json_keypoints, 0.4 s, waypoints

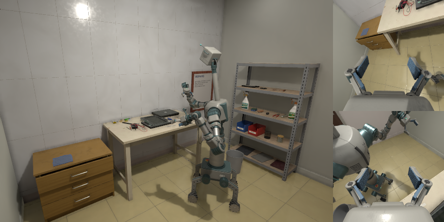R 363 -92 1142, -37 82 -44, 91 40 -3, 96. L 375 448 994, 85 -21 -49, -45 -78 -44, 96. Base. Camera 11 1916 1532, 28 -92 -27, -96 -29 0
{"right": {"points": [407.9, -189.7, 1195.0, 310.2, -115.2, 1143.5, 416.2, -68.4, 1140.4]}, "left": {"points": [273.3, 472.8, 1052.8, 348.9, 403.0, 968.1, 400.6, 493.4, 1019.1]}, "base": [0.0, 0.0, 0.000]}

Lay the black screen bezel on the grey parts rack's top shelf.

{"right": {"points": [407.5, -182.9, 1196.1, 309.7, -108.7, 1144.2, 415.8, -61.8, 1141.1]}, "left": {"points": [273.1, 478.7, 1049.7, 348.7, 408.5, 965.3, 400.5, 499.1, 1016.1]}, "base": [13.6, 37.5, 0.207]}
